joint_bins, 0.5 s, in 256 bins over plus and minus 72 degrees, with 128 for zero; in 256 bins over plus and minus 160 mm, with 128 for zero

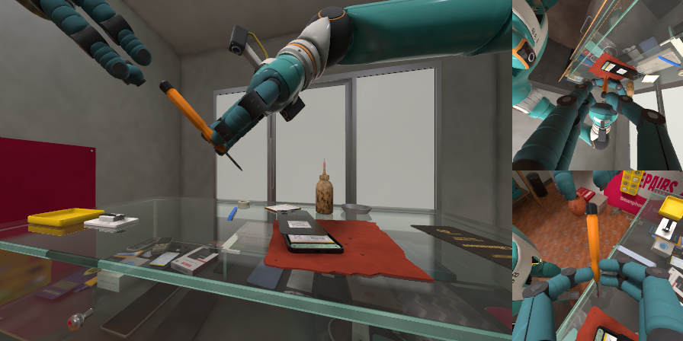R joints 106 78 -81 117 136 -49 51, 392 -62 141, 2 71 -70, 100 -2 1, 6, tips 0 -13 129, 12 9 130, -12 10 130. L joints 112 69 -76 104 -33 61 51, 383 19 216, -14 -72 -68, 99 -10 -9, 17, tips 0 20 144, 12 -15 156, -12 -13 156. Torso joints 484. Base. Head -22 0. Camera 192 -35 113, 92 -38 0, -38 -92 0

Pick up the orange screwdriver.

128 128 128 128 128 128 128 0 128 128 128 128 128 128 128 128 128 128 128 128 128 128 128 128 34 128 128 128 128 128 128 128 128 128 128 125 147 108 128 128
